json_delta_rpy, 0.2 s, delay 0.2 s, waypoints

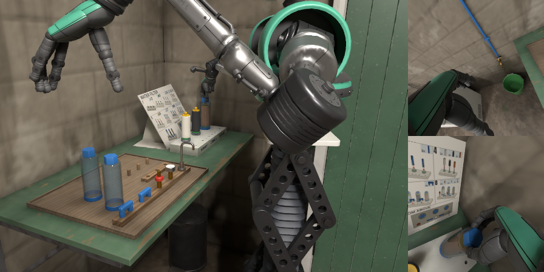R 297 -781 214, 1 0 -100, 29 -96 1, 35, tips 14 22 125, 24 73 125, 6 72 125, -9 41 59, -22 40 54. L 418 426 462, 0 0 -100, -100 0 0, 96, tips 15 12 123, 21 -106 124, 4 -106 125, -13 -107 122, -28 -104 102. Base. Camera 173 944 542, 7 -95 -30, -100 -8 1

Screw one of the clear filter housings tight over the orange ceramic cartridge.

{"right": {"position": {"x": -0.3, "y": 0.0, "z": 0.1}, "rotation": {"roll": 0.0, "pitch": 0.1, "yaw": 5.9}, "grip": 0.18, "thumb": {"thumb_x": 2.4, "thumb_y": 25.1, "thumb_z": -7.2}, "index": {"index_x": -1.4, "index_y": -11.9, "index_z": -2.5}, "middle": {"middle_x": 0.1, "middle_y": -10.4, "middle_z": -3.5}, "ring": {"ring_x": -0.5, "ring_y": 0.1, "ring_z": 2.0}, "little": {"little_x": 0.5, "little_y": -0.4, "little_z": 1.7}}, "left": {"position": {"x": 0.0, "y": 0.4, "z": -0.3}}}
